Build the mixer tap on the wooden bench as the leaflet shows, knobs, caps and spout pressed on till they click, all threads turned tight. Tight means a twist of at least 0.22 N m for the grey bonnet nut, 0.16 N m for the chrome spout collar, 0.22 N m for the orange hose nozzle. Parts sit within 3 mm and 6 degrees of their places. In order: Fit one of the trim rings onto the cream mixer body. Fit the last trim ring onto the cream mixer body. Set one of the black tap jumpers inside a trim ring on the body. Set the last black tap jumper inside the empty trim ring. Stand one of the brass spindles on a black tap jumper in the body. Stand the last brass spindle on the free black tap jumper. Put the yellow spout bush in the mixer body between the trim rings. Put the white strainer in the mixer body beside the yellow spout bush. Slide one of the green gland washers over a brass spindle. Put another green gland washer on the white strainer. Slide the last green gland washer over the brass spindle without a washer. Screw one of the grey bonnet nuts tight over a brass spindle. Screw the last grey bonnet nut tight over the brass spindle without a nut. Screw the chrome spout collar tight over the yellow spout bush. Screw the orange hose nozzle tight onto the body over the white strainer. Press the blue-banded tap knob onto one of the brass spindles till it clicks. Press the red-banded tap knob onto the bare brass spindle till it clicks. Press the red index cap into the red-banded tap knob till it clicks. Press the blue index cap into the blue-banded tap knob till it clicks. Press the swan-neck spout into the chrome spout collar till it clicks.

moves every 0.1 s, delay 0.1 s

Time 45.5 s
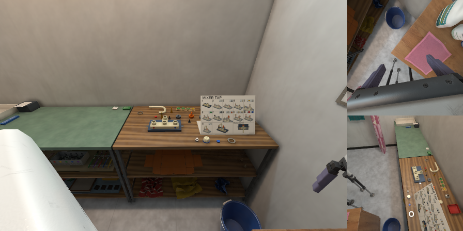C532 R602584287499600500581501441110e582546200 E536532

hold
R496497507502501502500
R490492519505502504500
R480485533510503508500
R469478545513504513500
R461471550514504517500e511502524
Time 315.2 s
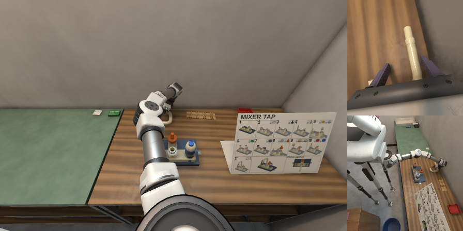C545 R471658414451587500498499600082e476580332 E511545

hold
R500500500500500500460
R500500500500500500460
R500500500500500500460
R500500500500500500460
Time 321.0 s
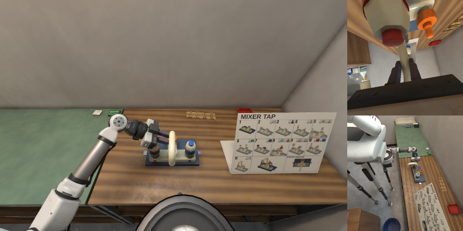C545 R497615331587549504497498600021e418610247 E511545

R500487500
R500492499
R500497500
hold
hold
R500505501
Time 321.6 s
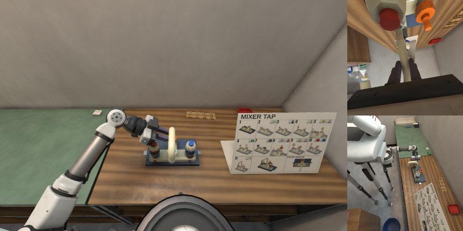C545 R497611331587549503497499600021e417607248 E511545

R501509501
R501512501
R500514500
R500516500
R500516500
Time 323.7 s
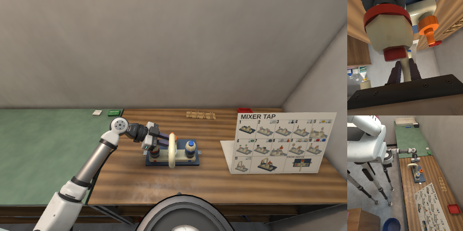C545 R497621331588548504497498600021e419612245 E511545

R499488500
R499480500
R500481499
R500484500
R500487500500500500500
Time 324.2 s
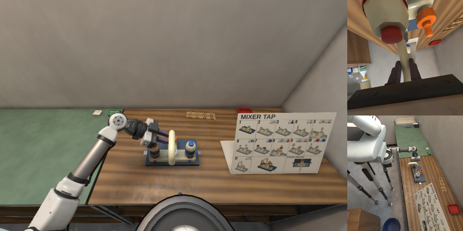C545 R497614331587549504497498600021e417608247 E511545

hold
R500498500
hold
hold
R501504500
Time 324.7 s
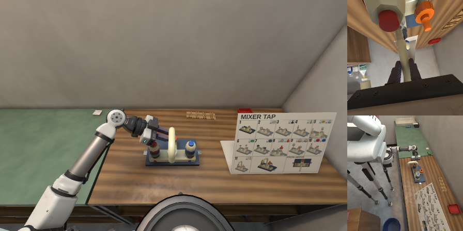C545 R497611331587549504497498600021e417607248 E511545

R501509500
R501513500500501500500
R500515500
R500516500
R500517500
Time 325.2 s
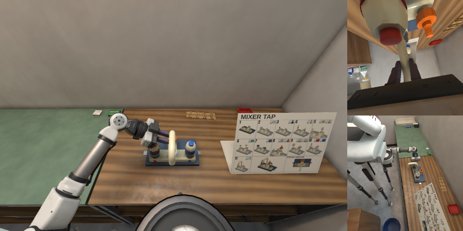C545 R497618331587549503498498600021e418610247 E511545

R501514500
R502511500
R503511500
R504514501
R504514501
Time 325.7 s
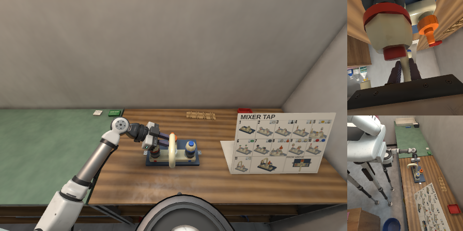C544 R497621332588548504497498600021e419613247 E511545

hold
hold
R503510500
R502506500
R500503500
R499499500
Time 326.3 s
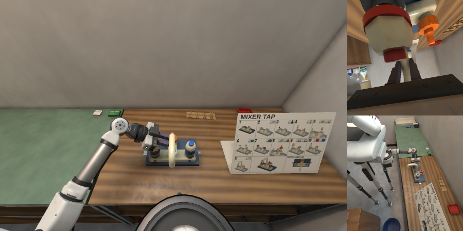C544 R497621331588547504497498600021e419613246 E511545

hold
hold
R499499500499500502516
hold
hold
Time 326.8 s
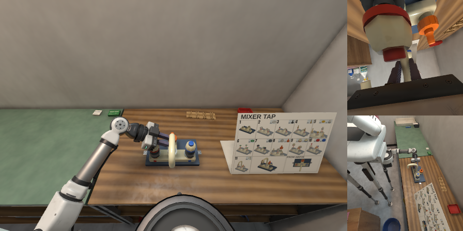C545 R497621331588548503498498600021e419612246 E511545

hold
hold
R500500500500500500500
hold
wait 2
R496498500
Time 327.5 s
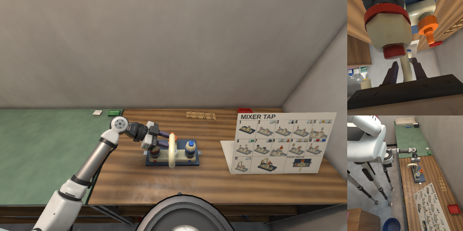C545 R496621331587549503498498600037e419612246 E511545

R490494499500500500522
R481487499
R475480500
R473475500
R476473500
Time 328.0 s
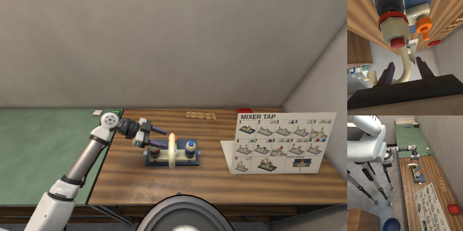C545 R486613331587549503498498600059e417607244 E511545

R483478500
R490487500
R496494500
R499498500
hold
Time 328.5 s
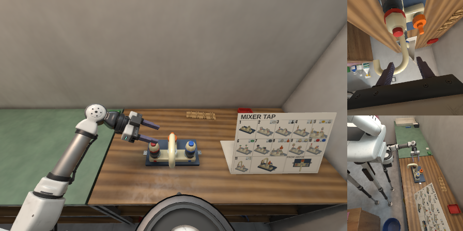C545 R481606330587549503498498600059e416604245 E511545

hold
hold
R501495500500502502485
R503489499500506504500e495482512
R505486497501515510500
R507487495502525517500
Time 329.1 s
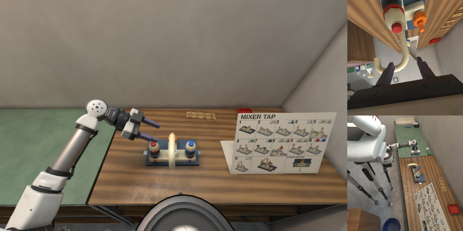C545 R482602330583555494508498600058e414597250 E511545

R509488495505530520500
R508489497507531520500
R507491497509531519500e507452542
R506492499511531518500e509437530
R507494500513531517500e512437523
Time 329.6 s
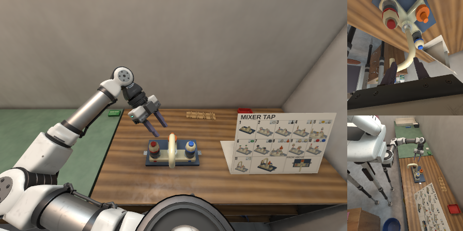C545 R487597328546582467561498579044e416571273 E511545

R509495501515531515500e515444518
R510497502517531513500e513461514
R510500503518530511500e510480513
R510504504519530508500e506495510
R510508505519530506500e502502506
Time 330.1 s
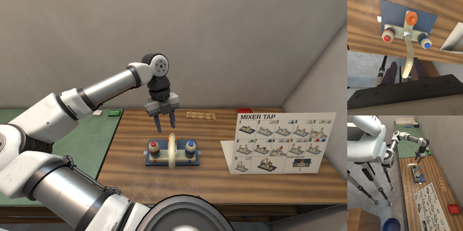C545 R492596330508598481594499533044e422554281 E511545

R509512505518527504500
R509516504515521502500
R506519502508512500500
R503518501
R501511500
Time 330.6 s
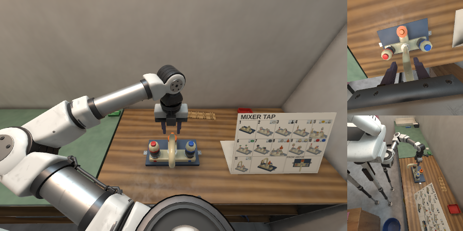C545 R496604331501600501600499502044e421559282 E511545

hold
hold
hold
R500506500
R501513500
R501519500
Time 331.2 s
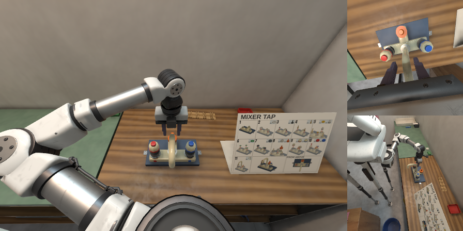C545 R496607331501600500600499502044e421561282 E511545

R501521499
R500519499
R500515500
R500509500
hold
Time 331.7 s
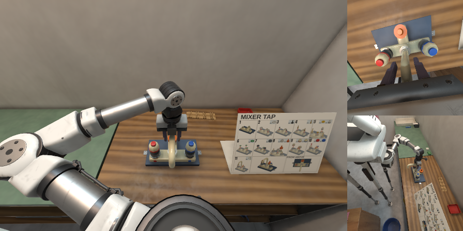C545 R496616331501600500600499502044e421565283 E511545

hold
R500499500500500500460
R500500500500500500460
R500500500500500500460
hold
R500500500500500500461
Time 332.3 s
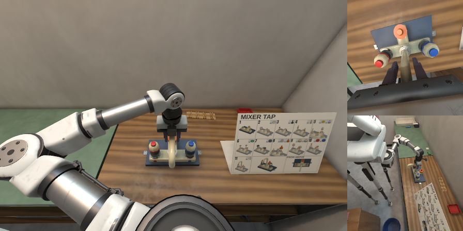C545 R496617331501600500600499502025e420565283 E511545

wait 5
R500503500
R500505500
R500509500
R500512500
R500515500
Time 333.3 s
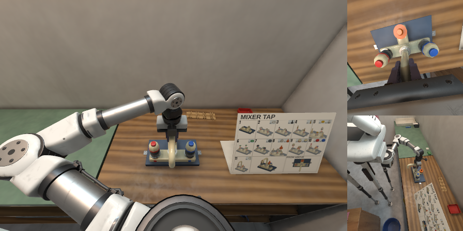C544 R496617332501600500600499502022e421566283 E511545

R500518500
hold
hold
R500513500
R500508500
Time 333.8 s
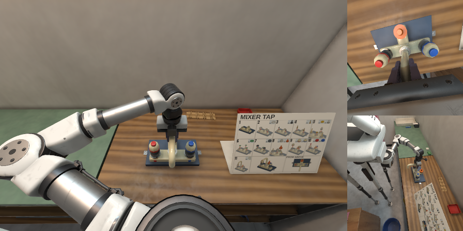C544 R496617332501600501600499502022e421566284 E511545

R500502500
R500498500
R500497500
hold
hold
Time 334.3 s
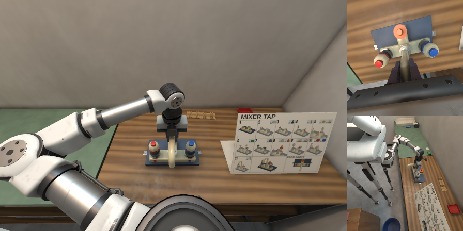C545 R496617331501600501600499502022e420565282 E511545

R500498500
R500499500500500500522
R500500500
hold
hold
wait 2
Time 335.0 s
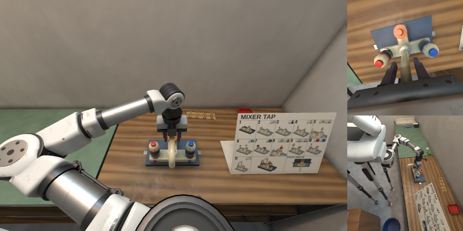C545 R496617331501600501600499502044e420565283 E511545

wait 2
R500494500
R500486500500500500516
R500474500
R500465500
R500460501
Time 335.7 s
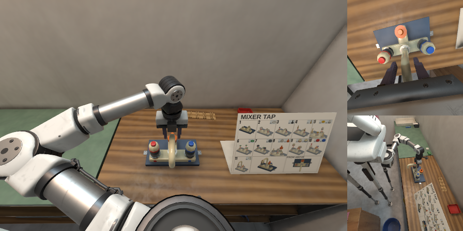C545 R496606331501600501600499502055e421560282 E511545

R500461500
R500470500
R500482500
R500492501
hold
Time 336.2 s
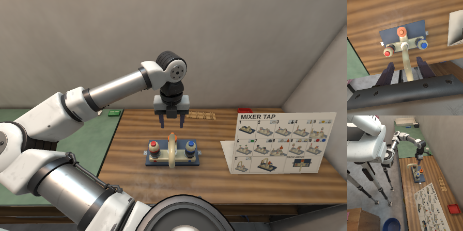C545 R496593331501600501600499502060e423554282 E511545

R500500500
hold
hold
hold
hold
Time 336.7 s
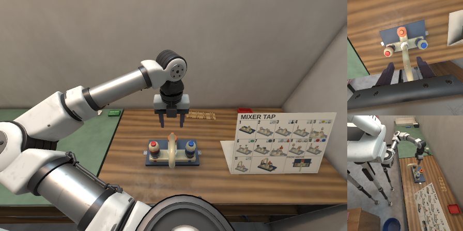C545 R496593331501600501600499502060e423554282 E511545

hold
hold
hold
hold
hold
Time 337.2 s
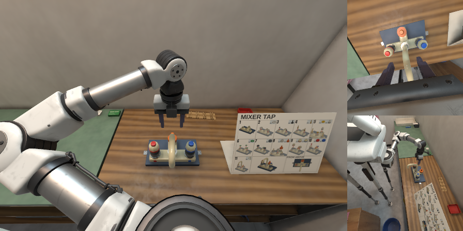C545 R496593331501600501600499502060e423554282 E511545

done
